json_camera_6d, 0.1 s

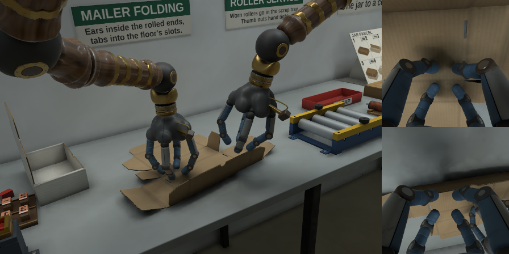R 140 44 887, -22 87 44, -95 -29 10, 43, tips 0 -31 179, 32 0 179, 0 31 179, -31 0 179. L -51 128 929, 10 93 36, -17 37 -91, 43, tips 0 31 179, 32 1 179, 0 -32 178, -35 -1 178. Base. Camera 1283, -8 -92 -38
{"right": {"position": [0.140, 0.044, 0.887], "rotation": [-0.210, 0.396, -0.894, -0.953, -0.288, 0.097], "gripper": 0.043, "thumb": [0.000, -0.031, 0.179], "index": [0.032, 0.000, 0.179], "middle": [0.000, 0.031, 0.179], "ring": [-0.031, 0.000, 0.179]}, "left": {"position": [-0.051, 0.128, 0.929], "rotation": [0.981, -0.026, -0.195, -0.171, 0.374, -0.912], "gripper": 0.043, "thumb": [0.000, 0.031, 0.179], "index": [0.032, 0.001, 0.179], "middle": [0.000, -0.032, 0.178], "ring": [-0.035, -0.001, 0.178]}, "base": [0.000, 0.000, 0.000]}

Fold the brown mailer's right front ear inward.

{"right": {"position": [0.152, 0.039, 0.896], "rotation": [-0.325, 0.324, -0.889, -0.921, -0.320, 0.220], "gripper": 0.043, "thumb": [0.000, -0.030, 0.179], "index": [0.032, 0.000, 0.179], "middle": [0.000, 0.032, 0.179], "ring": [-0.031, 0.000, 0.179]}, "left": {"position": [-0.041, 0.148, 0.931], "rotation": [0.975, -0.065, -0.215, -0.178, 0.360, -0.916], "gripper": 0.044, "thumb": [0.000, 0.032, 0.179], "index": [0.032, 0.000, 0.179], "middle": [0.000, -0.031, 0.179], "ring": [-0.036, -0.001, 0.182]}, "base": [0.000, 0.000, 0.000]}
